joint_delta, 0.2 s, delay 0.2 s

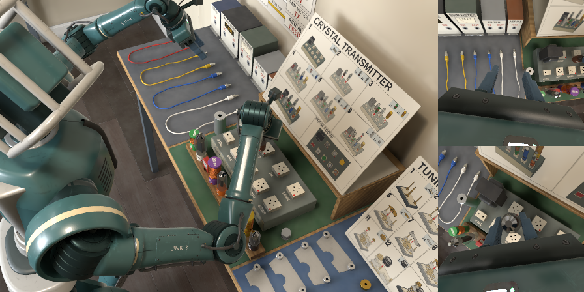R joints 58 7 -44 84 -135 90 5, 571 21 171, 36 37 -86, 71 -70 -1, 36. L joints 56 60 -30 108 -110 92 18, 519 327 265, 52 -13 -84, -26 -96 -1, 50. Torso joints 366. Base. Camera 118 -671 1080, 27 59 -76, 91 -42 0

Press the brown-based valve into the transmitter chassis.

R524444483375453438519492 L500500501500501500500500 B500500500
